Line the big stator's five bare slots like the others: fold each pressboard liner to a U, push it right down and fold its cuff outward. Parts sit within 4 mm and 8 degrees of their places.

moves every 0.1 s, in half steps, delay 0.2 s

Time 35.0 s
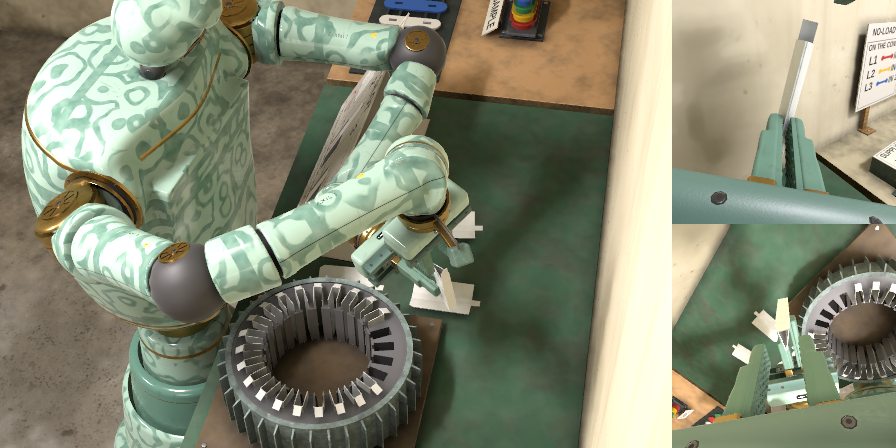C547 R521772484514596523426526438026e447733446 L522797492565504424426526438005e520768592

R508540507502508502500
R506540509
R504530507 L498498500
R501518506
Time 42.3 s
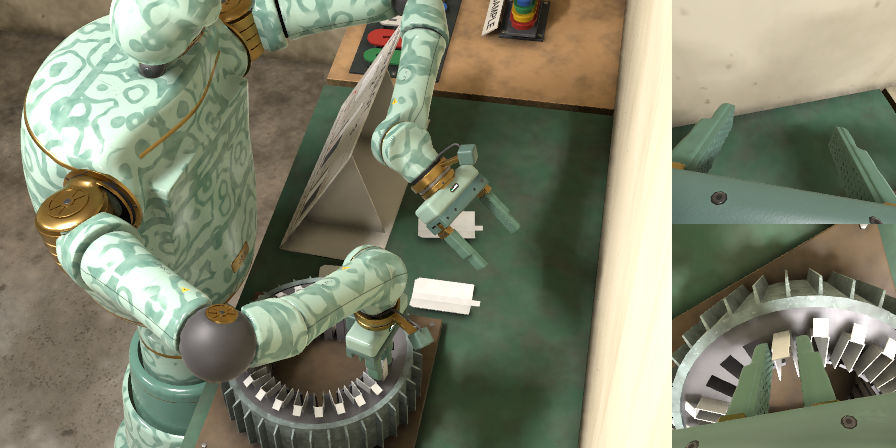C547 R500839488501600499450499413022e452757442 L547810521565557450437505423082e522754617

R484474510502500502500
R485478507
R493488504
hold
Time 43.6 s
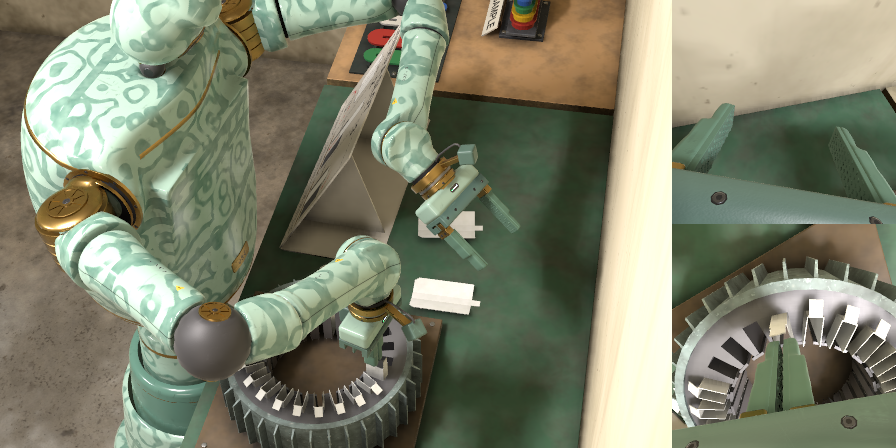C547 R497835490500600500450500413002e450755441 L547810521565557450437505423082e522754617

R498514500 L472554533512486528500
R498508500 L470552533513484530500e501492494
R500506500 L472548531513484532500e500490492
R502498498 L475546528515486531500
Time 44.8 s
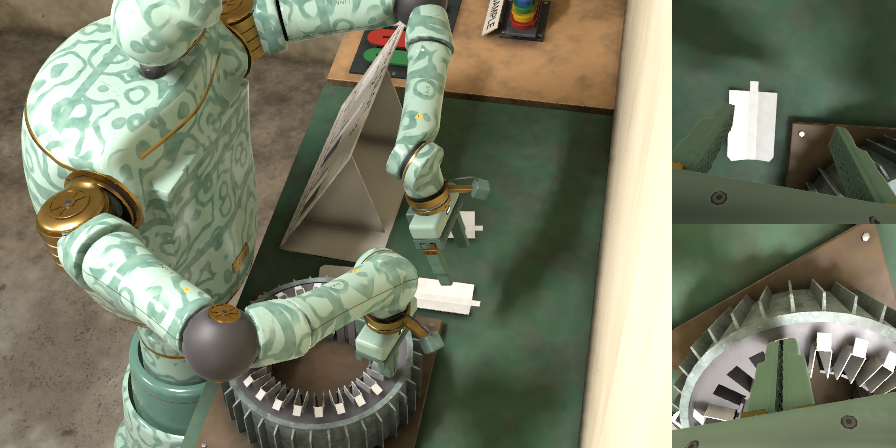C547 R504839486500600500450500413002e453758442 L531839540526596486463496407082e522757614

R495506503 L471556537515486530500
R484504510 L479554527509492521500
R474500514 L487544515505496511500
R480498511 L493524508
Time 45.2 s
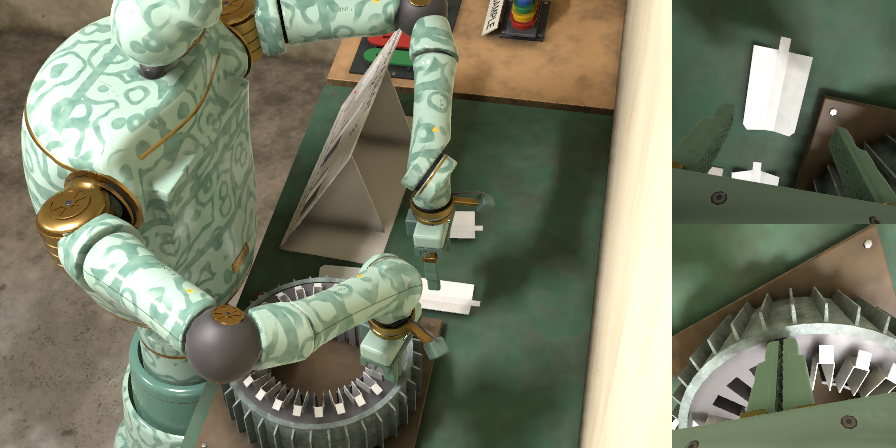C547 R504840486500600500450500413002e453759443 L525850548505600498475499403082e523763614

hold
R495504503
R505502497 L496498501
R509490494
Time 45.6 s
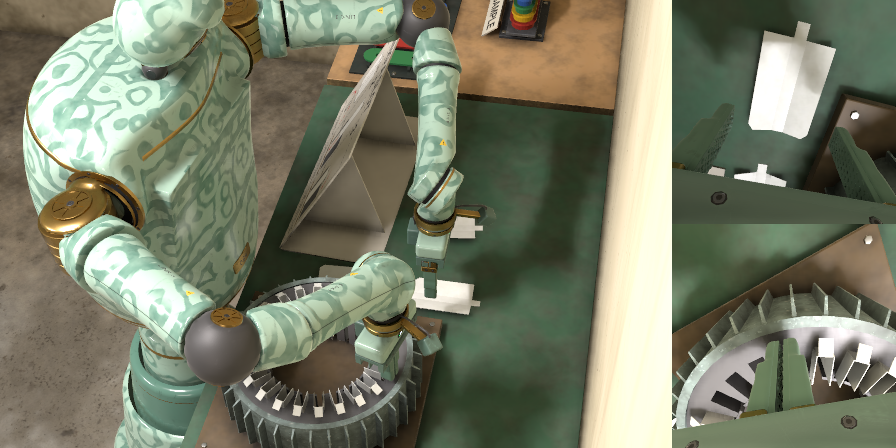C547 R503840486502600499450500413002e452758442 L524856550500600500477500403082e523767614

R505480495
R485486507
R467498520
R474506514
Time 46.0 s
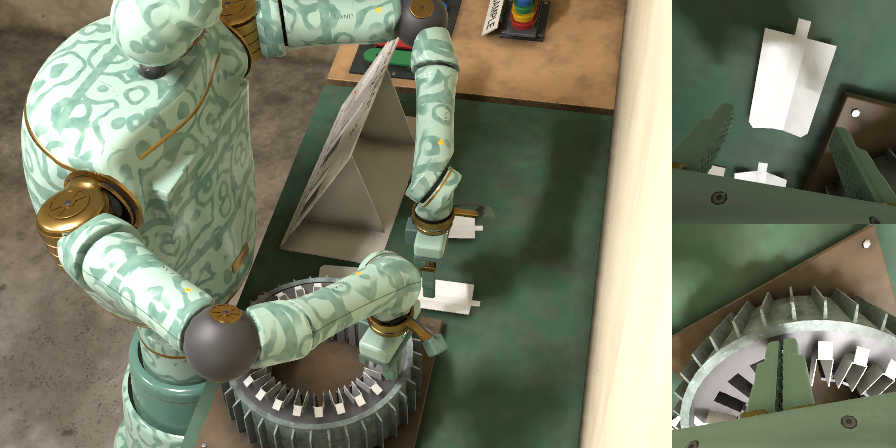C547 R504839485500600500450500413002e453758442 L524856550500600500477500403082e523767614

R495508503
R509506494
R515498493
R516480490
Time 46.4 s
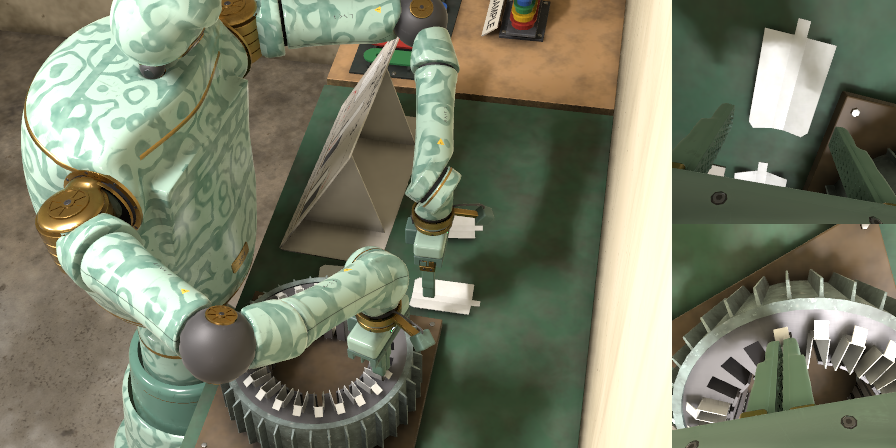C547 R500839488500600500450500413002e452758442 L523856550500600500477500403082e523767614

R514464491
R509470494
hold
R500498500
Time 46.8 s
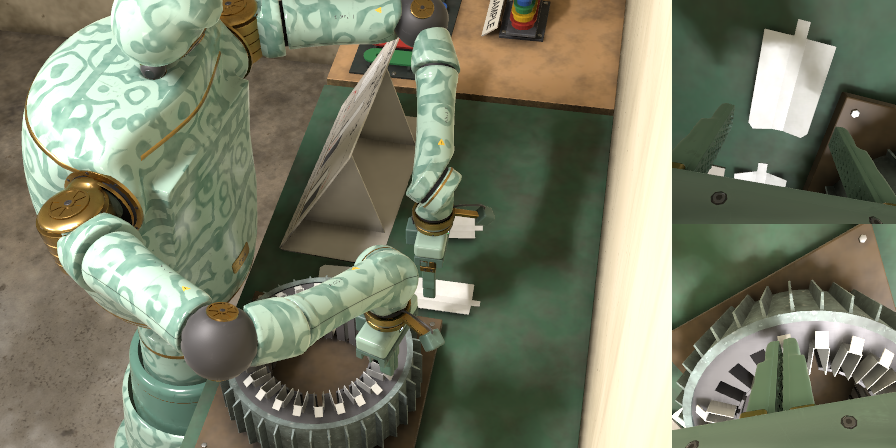C547 R504835486500600500450500413002e452756442 L524856550500600500477500403082e523767614

hold
hold
hold
L500528500
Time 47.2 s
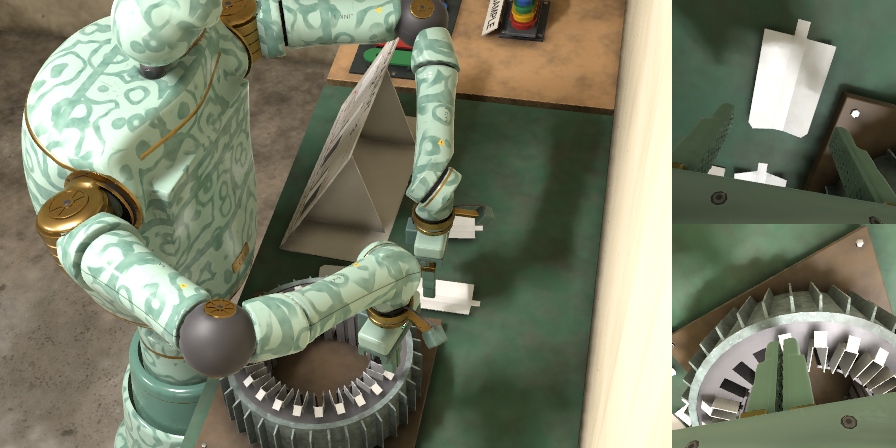C547 R504834486500600500450500413002e452755442 L524856550500600500477500403082e523767614

L500558500
L498564500
L498554500500500500496
L500538500
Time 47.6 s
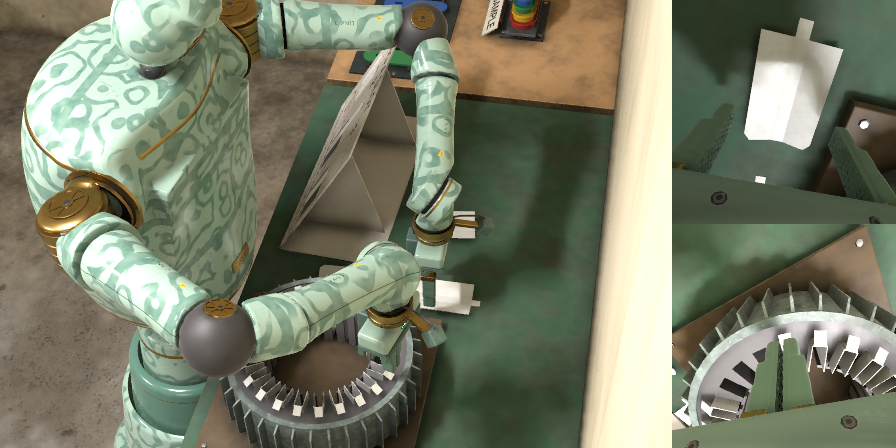C547 R504834486500600500450500413002e452755442 L524864550500600500476500403082e522771613

L500524500
hold
L498502502
hold
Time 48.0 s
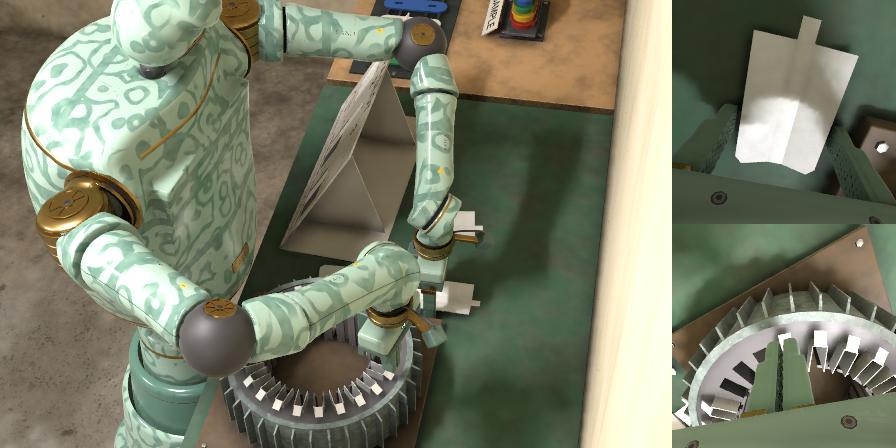C547 R504834486500600500450500413002e452755442 L524871550500600500476500403078e522777611

L498502502500498500492
hold
L498502500498500500497
L500502500
L500500500500500500494
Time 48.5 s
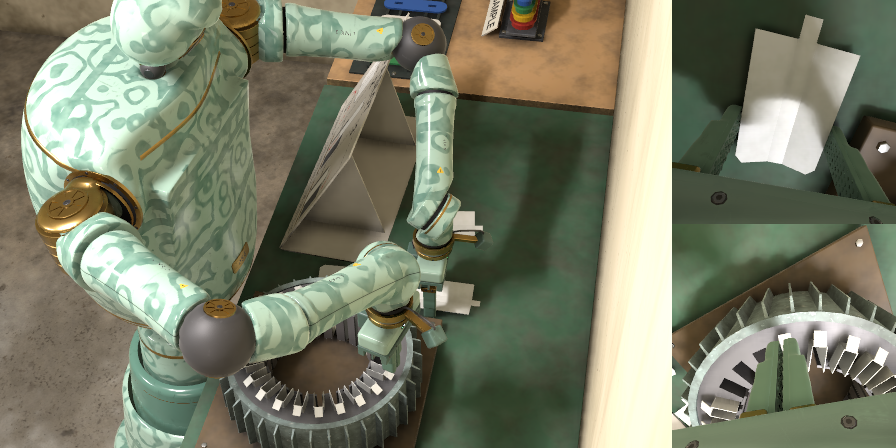C547 R504834486500600500450500413002e452755442 L523871550500600500477500403070e522777611

L500494500
L500490500500500500492
L500478500
L500476500500500500492
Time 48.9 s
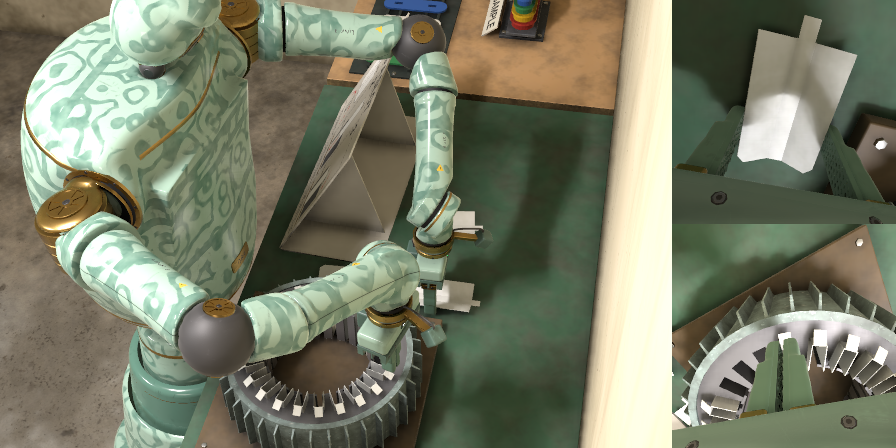C547 R504834486500600500450500413002e452755442 L523870550500600500477500403064e522776611

L498480500
L498490500500500500492
hold
L500498500
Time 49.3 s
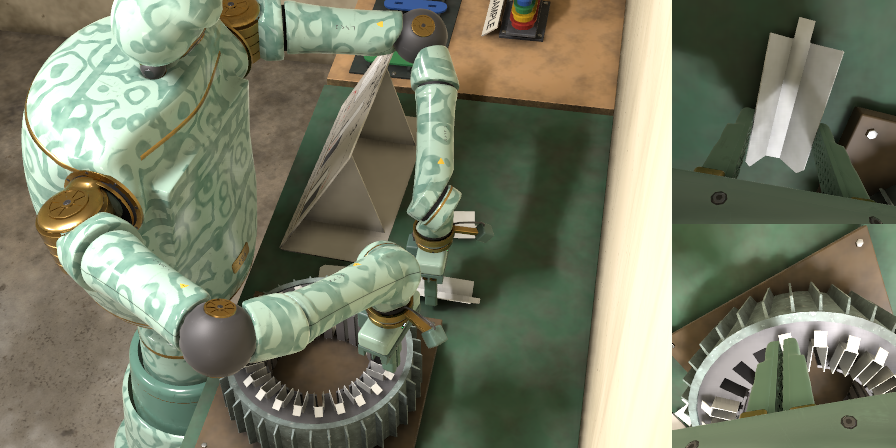C547 R504834486500600500450500413002e452755442 L524866550500600500477500403049e522774612

L498498500500500500492
hold
L500498500500500500492
hold
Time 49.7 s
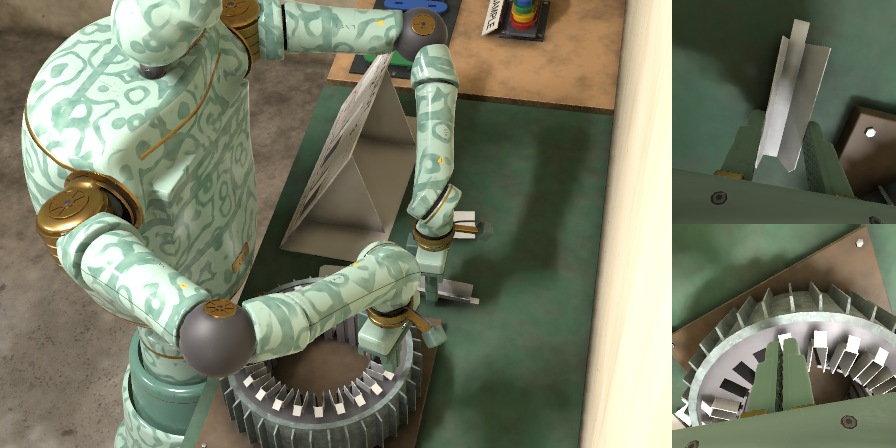C547 R504834486500600500450500413002e452755442 L523866550500600500477500403033e522773612

L500500500500500500492
hold
L498500500500500500492
hold
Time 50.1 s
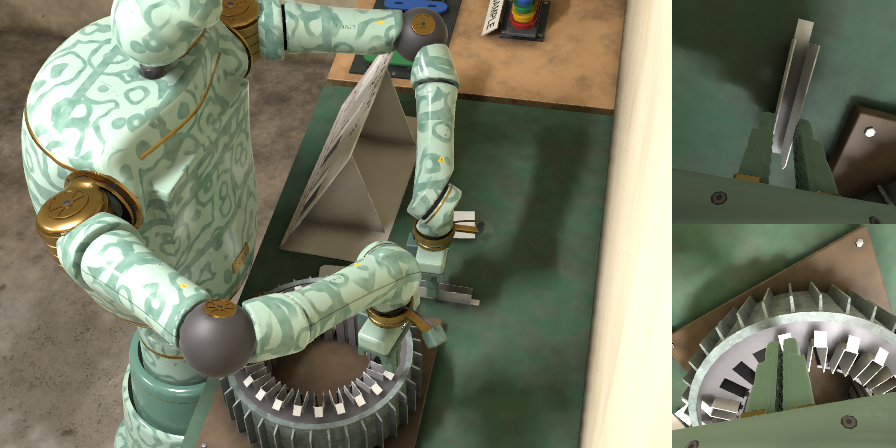C547 R504834486500600500450500413002e452755442 L524866550500600500477500403018e522773612

L498498500500500500496
hold
L500498500500500498497
hold
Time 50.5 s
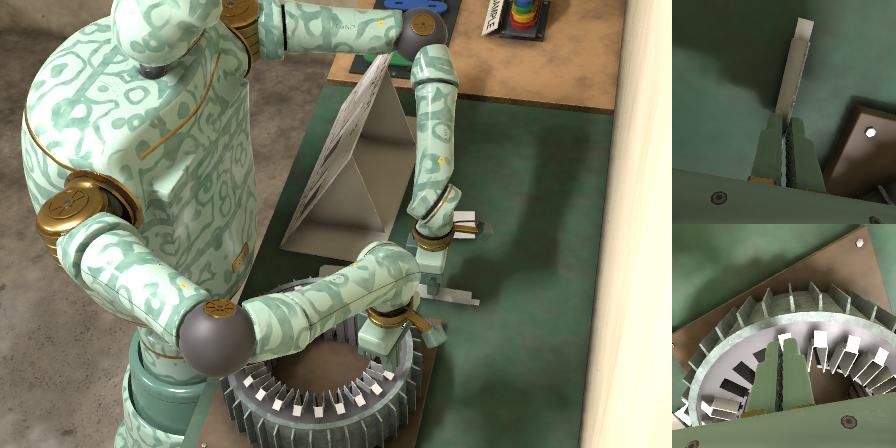C547 R504834486500600500450500413002e452755442 L523866550500600500477500403006e522773612

L500500500500500500500
hold
hold
hold
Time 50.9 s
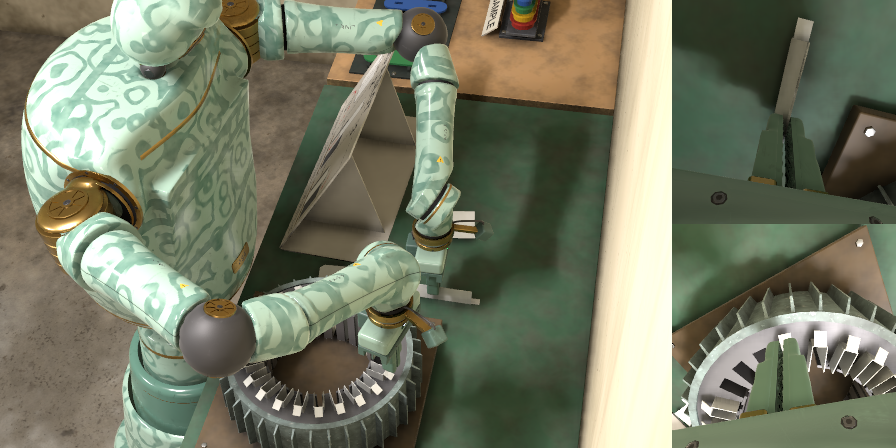C547 R504834486500600500450500413002e452755442 L524865550500600500477500403005e522773612

R498498500500500500524 L499470496500500498504
L499442488497502495500
L503428477493508485500
L505430466490512475500e501450496
